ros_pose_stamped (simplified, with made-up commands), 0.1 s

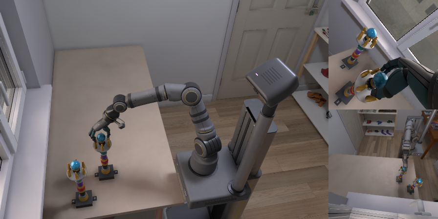R 540 -145 310, -2 -1 -100, 100 6 -2, 50, tips 12 8 104, 20 71 105, 6 71 105. Base. Camera 498 839 1453, -18 -69 -70, -98 20 5
pose: {position: {x: 0.5399, y: -0.1450, z: 0.3099}, orientation: {x: -0.685, y: -0.728, z: 0.013, w: 0.003}}
gripper: {position: 0.0502}
thumb: {thumb_x: 0.0123, thumb_y: 0.0079, thumb_z: 0.1043}
index: {index_x: 0.0203, index_y: 0.0709, index_z: 0.1051}
middle: {middle_x: 0.0058, middle_y: 0.0705, middle_z: 0.1051}
base: {forward: 0.0000, left: 0.0000, turn_left: 0.000}

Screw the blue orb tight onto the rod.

pose: {position: {x: 0.5409, y: -0.1477, z: 0.3146}, orientation: {x: -0.416, y: -0.909, z: 0.000, w: 0.001}}
gripper: {position: 0.0439}
thumb: {thumb_x: 0.0123, thumb_y: 0.0124, thumb_z: 0.1043}
index: {index_x: 0.0199, index_y: 0.0669, index_z: 0.1051}
middle: {middle_x: 0.0058, middle_y: 0.0670, middle_z: 0.1051}
base: {forward: 0.0000, left: 0.0001, turn_left: 0.000}
